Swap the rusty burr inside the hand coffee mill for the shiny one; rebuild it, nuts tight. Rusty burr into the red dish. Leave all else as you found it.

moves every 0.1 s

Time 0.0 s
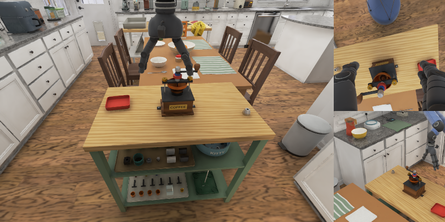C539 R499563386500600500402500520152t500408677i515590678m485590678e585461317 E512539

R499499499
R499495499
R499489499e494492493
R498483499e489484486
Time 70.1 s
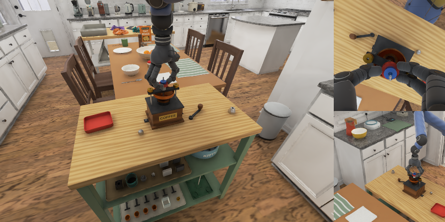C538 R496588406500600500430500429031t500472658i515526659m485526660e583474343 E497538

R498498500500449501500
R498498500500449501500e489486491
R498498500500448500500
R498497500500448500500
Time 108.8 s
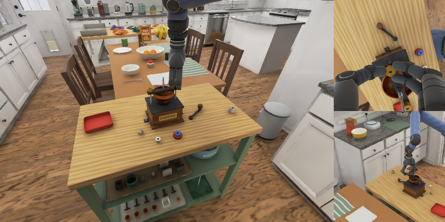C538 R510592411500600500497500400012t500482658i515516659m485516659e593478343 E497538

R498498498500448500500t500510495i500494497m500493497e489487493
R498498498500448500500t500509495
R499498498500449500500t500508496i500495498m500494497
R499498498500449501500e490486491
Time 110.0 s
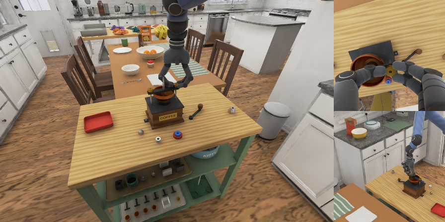C538 R510592411500600500600500503013t500481658i515516659m485517659e583464334 E497538

R500498499500504500500t500502499i500498499m500498499e504507506
R500498499500505500500t500499500i500501500m500501500
R500499499500506500500t500498500i500502500m500502500
R499499499500510500500t500498500i500503500m500502500
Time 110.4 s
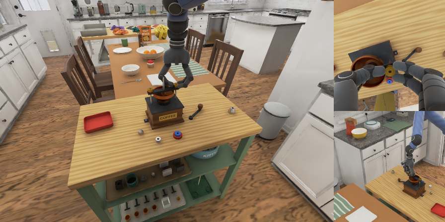C538 R510592411500600500600500496016t500479659i515517659m485518660e585466335 E497538

R499499499500516500500m500502500
R499499500500530500500
R500499500500543499500t500500499
R500499500500549499500
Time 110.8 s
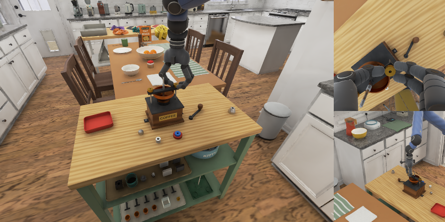C538 R510592411500600500589500455019t500478659i515520659m485520660e588470338 E497538

R499498499500550500500e509516510
R499498499501551500500
R499498499501551499500
R500499499500551499500e507516511
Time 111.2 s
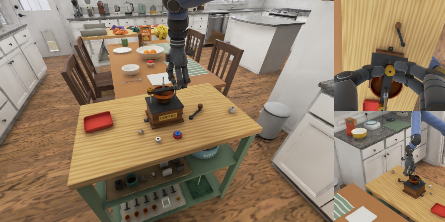C538 R510592411500600500535500406019t500478658i515520660m485520660e593476342 E497538

R499500499500551500500
R499499498500550500500
R500499498500550500500e506515508
R500499499500547499500
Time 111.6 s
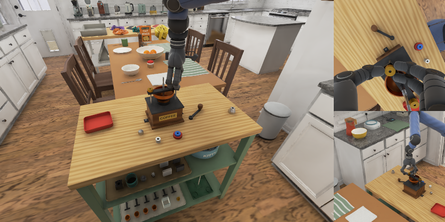C538 R511592411500600500461500408019t500478658i515520660m485520660e596482345 E497538

R499499498500530499500
R499499499500512500500t500500501i500501500
R499498499500502500500
hold
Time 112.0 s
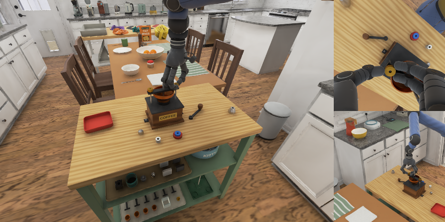C538 R511592411500600500437500422020t500478659i515520660m485520660e597484346 E497538

Rt500504500i500497500m500497500
R498499499500498500500t500505500i500496501m500496501e497497499
R499499499500497500500t500501500i500496501e496493497
R499498498500496500500t500505497i500497498m500497498e497495498
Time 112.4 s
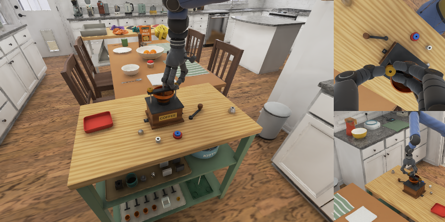C538 R511592411500600500439500421015t500480659i515518661m485517661e596482345 E497538

R499499498500494500500t500511493i500493495m500492495
R499499499500491500500t500515491i500490494m500490493
R499498499500485500500t500513492i500492495m500491495
R498497498500472500500t500514494i500491496m500490496
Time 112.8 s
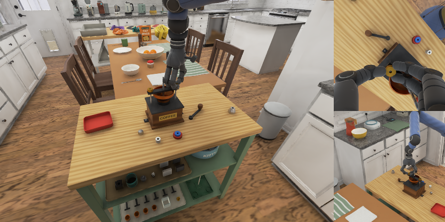C538 R511592411500600499451499413012t500482657i515516659m485516659e595481345 E497538

R498497498501458500500t500512494m500491496e492488494
R498497498501450500500t500512494m500492496
R498497498500449500500t500511495i500492497
R499498498500448500500t500510495i500493497m500493497e490487493
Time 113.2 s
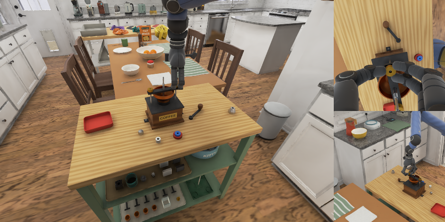C538 R510592411500600500516500401012t500482658i515516659m485516659e592476342 E497538

R499498498500448501500t500509495i500494497m500494497
R499498498500449501500t500508496
R499498498500449500500i500495498m500495498e488486492
R499498498500449500500t500508496
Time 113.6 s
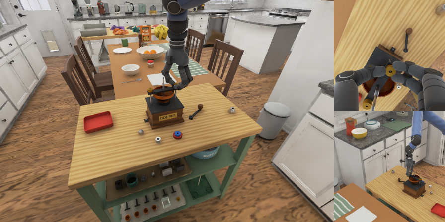C538 R510592411500600500580500440012t500481658i515517659m485516659e587469338 E497538

R499498498500449500500
R500498499500451501500m500495497e487487490
R500498499500468501500t500507496
hold
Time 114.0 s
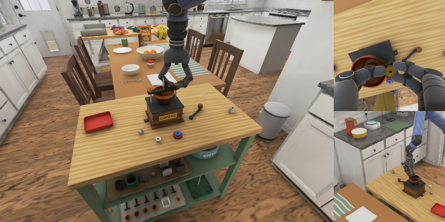C538 R510592411500600499600500498013t500481658i515517659m485516660e582463334 E497538

R500498500500498500500
hold
hold
R500498499501502500500t500506497i500496498m500496498e505506505
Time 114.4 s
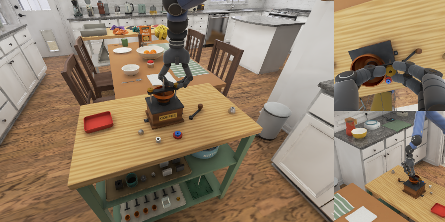C538 R510592411500600499600500503013t500481658i515517659m485516660e582463334 E497538

R500498499501504500500t500502499i500498499m500498499e508509507
R500498500500505500500t500499500i500501500m500501500e506508507
R500498500500506500500t500498500i500502500m500502500
R499499499500510500500t500498500i500503500m500503500
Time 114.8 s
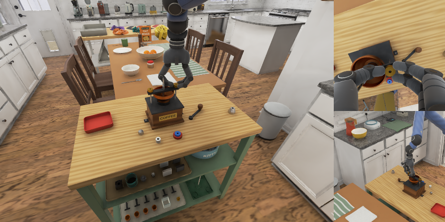C538 R510592411500600500600500496016t500479659i515518660m485517660e584465335 E497538

R499499499500516500500
R499499500500530500500
R499499500500543500500t500500499
R500499499500550499500m500501500e510517511
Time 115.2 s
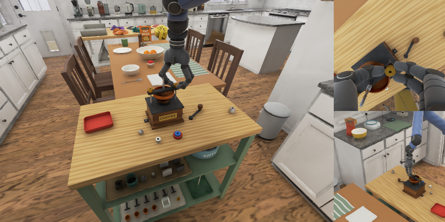C538 R510592411500600500590500456019t500478659i515520660m485520660e588470338 E497538

R500498499500551499500
R499498499500551499500e508516510
R499499499500551500500
R500499499500551500500
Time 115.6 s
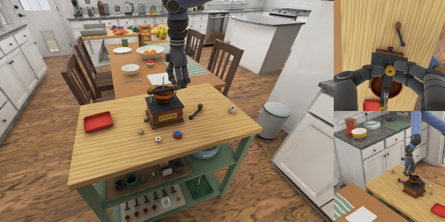C538 R510592411500600500534500406020t500478658i515520660m485520660e593476342 E497538

R500500499500551499500e507515510
R499499499500550499500
R499499498500550499500i500501500
R500499498500547499500e506514507
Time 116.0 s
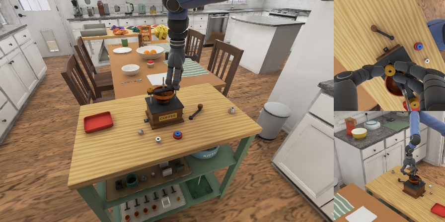C538 R511592411500600500460500408020t500478658i515520660m485520660e596482345 E497538

R500499499500530500500
R499498499500511500500
Rt500500501
hold
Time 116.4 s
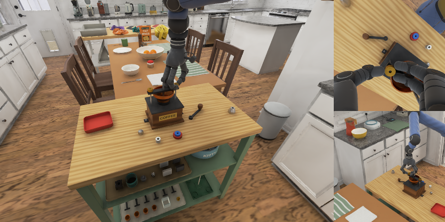C538 R511592411500600500437500422020t500478658i515521660m485520660e597484346 E497538

Rt500504500i500496500m500496500
R499499499500499500500t500505500m500495500
R499498499501497500500t500500499i500499500m500499500
R498498498501495500500t500504497i500498498m500498498
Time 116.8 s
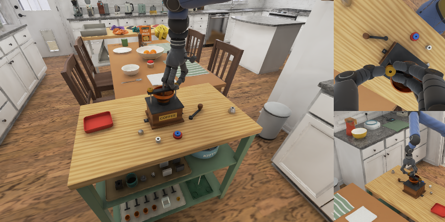C538 R511592411500600500439500421016t500479659i515518660m485518660e597484346 E497538

R498499498500494500500t500510494i500493496m500493495
R499499499500490500500t500517490i500488493m500488493
R499498499500484500500i500490495
R498497498500470500500t500516492i500489495m500488495
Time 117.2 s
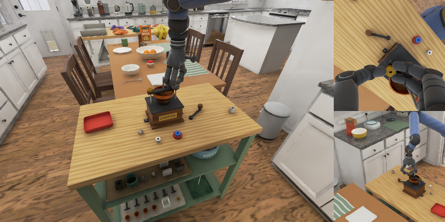C538 R511592411500600500452500412012t500482657i515516658m485516658e597483345 E497538

R498497498500457500500t500514493i500489496m500489496e491488495
R498497498500450500500i500490496m500490496
R498498498500449500500t500512493m500491496
R499498498500448500500t500511494i500492496m500493496e491487492
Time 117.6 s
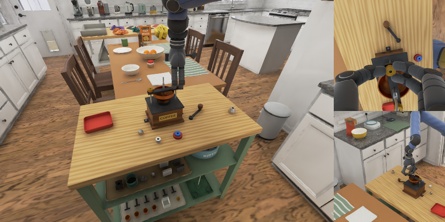C538 R510592411500600499518499402012t500482658i515516659m485515659e593478343 E497538

R499498498501448500500t500510495i500493497m500494497
R499498498501448501500t500509496i500494498m500495498e490486492
R499498498500449501500t500508496
R500498498500449500500i500494497m500496498
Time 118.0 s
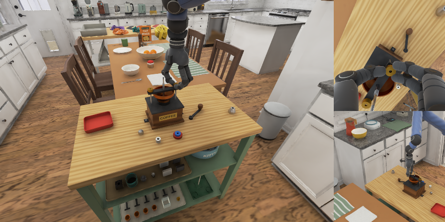C538 R510592411500600500581500441012t500481658i515517659m485516660e589471339 E497538

R500499498500448500500t500508496i500495497e487487492
R500498499500452500500t500507496
R500498499500470501500
R500499499500489501500
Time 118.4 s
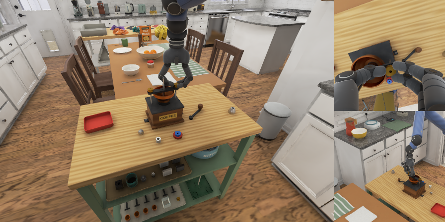C538 R510592411500600500600500500013t500481658i515517659m485516660e584465335 E497538

Rm500496498
Rt500508496m500495498
Rt500507497i500496498m500496498
R500498499500501500500t500502499i500498499m500499499
R500498500500503500500t500499500i500501500m500501500e504507506
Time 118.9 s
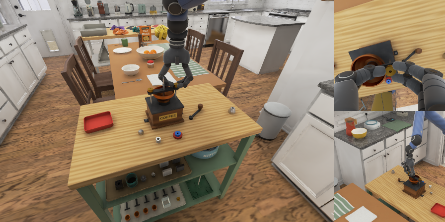C538 R510592411500600500600500501014t500480659i515517659m485516660e585465335 E497538

R500499500500505500500t500498500i500502500m500502500e505508507
R500499499500506500500t500498500i500502500m500502500e503507505
R499499499500510500500i500502500
R499499499500516499500i500501500
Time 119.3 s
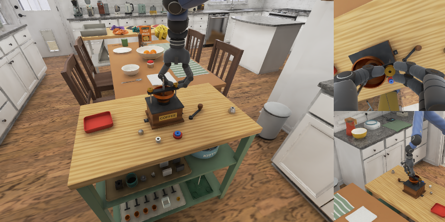C538 R510592411500600500599500488019t500478659i515519659m485518660e587468337 E497538

R499499500500529499500
R499499500501543500500t500500499
R500499500501550500500e512516511
R500498499500551500500
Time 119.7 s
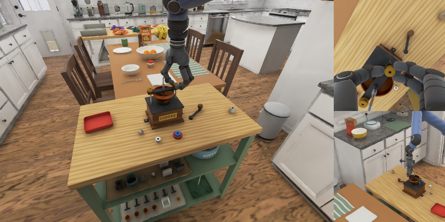C538 R510592411500600500573500432019t500477658i515519659m485519660e590473340 E497538

R499498499500550499500
R499499499500551499500e507517510
R499499499500551499500
R500499498500551500500m500501500
